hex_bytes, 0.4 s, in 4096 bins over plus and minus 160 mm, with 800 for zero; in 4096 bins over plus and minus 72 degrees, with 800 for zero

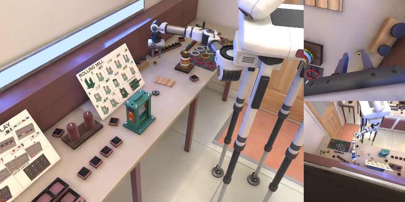R 32 1015 1636, 1 100 -2, -100 1 3, 36. Base. Camera 1110, 0 66 75, 100 0 0

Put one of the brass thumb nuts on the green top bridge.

65C7B99808027FD7C8ACB800800800
